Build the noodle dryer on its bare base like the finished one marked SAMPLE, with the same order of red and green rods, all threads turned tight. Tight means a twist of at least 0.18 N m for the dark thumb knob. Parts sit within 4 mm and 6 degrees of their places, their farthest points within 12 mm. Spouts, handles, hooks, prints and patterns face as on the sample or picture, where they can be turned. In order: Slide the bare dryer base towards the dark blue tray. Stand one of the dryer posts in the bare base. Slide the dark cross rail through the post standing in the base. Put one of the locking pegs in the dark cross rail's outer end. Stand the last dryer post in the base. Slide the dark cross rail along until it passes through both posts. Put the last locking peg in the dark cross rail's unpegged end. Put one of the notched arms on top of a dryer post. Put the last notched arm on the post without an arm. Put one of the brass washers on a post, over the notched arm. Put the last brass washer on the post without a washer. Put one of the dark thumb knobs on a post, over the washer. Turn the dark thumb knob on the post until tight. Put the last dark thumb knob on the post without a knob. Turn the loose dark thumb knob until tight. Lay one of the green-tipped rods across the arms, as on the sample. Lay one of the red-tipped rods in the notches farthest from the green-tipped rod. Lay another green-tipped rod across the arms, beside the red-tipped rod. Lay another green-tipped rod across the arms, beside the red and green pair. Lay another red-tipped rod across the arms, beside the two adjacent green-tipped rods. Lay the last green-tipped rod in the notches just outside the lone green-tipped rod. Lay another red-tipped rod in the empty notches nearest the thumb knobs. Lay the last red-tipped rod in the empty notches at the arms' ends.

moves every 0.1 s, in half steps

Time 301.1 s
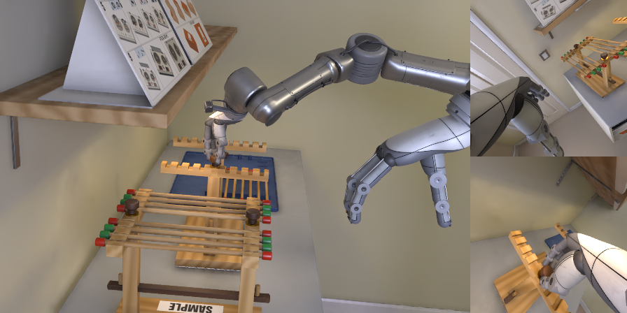C518 R494613587500600501457499590023t515531634i525569636m507571636r489564631e586546604 L560575424500600500600500493103t509510633i525388635m506387635r489387631e646566372

R503498502500420500500t500499500i500501500m500501500r500502500
R505498504498402499500i500501500m500501500r500502500
R506500505498396499500t500497500i500503500m500503500r500504500e535498588
R505500504497396500500e533500574
R503500502497398500500m500501500
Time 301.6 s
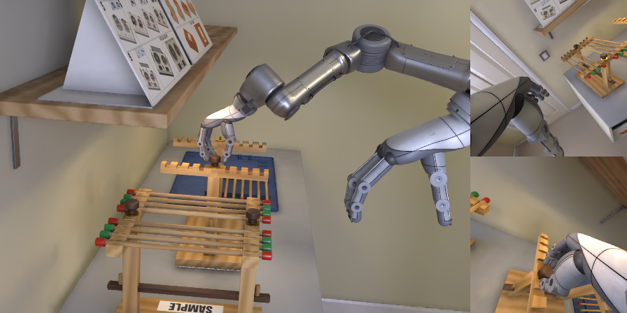C518 R494613587501600501404500528029t515528634i525573636m507575636r489568631e594542625 L560575424500600500600500493103t509510633i525388635m506387635r489387631e646566372

R502498501497404500500i500502500r500504500
R502496501497410500500t500499500r500507500
R502498504497416500500
R502498504499418502500r500503500
R503498502499422502500
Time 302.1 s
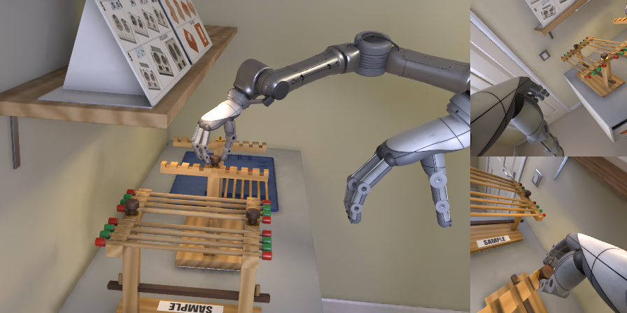C518 R493613588500600501413501450031t515527634i525574636m507574636r489575632e597547631 L560575424500600500600500493103t509510633i525388635m506387635r489387631e646566372

R503498500498426499500
R504498501498434499500
R504500501498444499500
R504500501500462500500
hold
